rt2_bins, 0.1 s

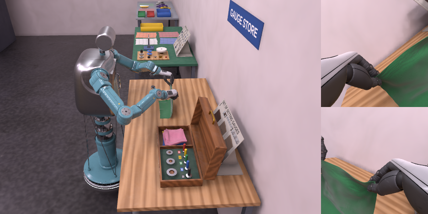R 556 -118 165, 22 57 -79, 93 13 35, 0, tips 17 43 125, 23 53 126, 5 47 125. L 556 107 159, 34 -9 -94, -94 0 -34, 0, tips 15 -41 125, 24 -50 125, 8 -49 125. Base. Camera 368 -1783 1143, 5 84 -53, 100 -5 0

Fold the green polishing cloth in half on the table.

0 133 128 123 128 128 128 255 128 128 128 128 128 128 128 128 128 134 128 123 128 128 128 254 128 128 128 128 128 128 128 128 128 128 128 128
